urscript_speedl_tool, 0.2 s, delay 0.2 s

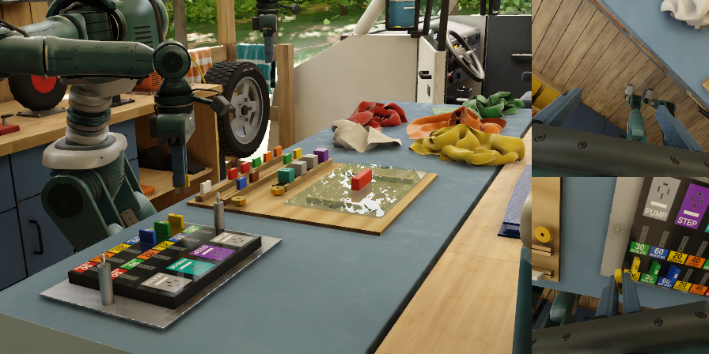R -163 325 1107, 0 100 1, -4 1 -100, 8. L 3 201 1916, 0 100 0, -3 0 -100, 110. Base. Camera 435, -1 29 96, 100 3 0

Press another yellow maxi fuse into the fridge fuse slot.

speedl(in_tool([-0.058, 0.226, 0.048, 0.04, 0.00, 0.65]), a=5) # right
rq_move(255) # right
speedl(in_tool([0.000, 0.000, 0.000, 0.00, 0.00, 0.00]), a=5) # left
rq_move(0) # left
set_base([0.000, 0.000, 0.00])
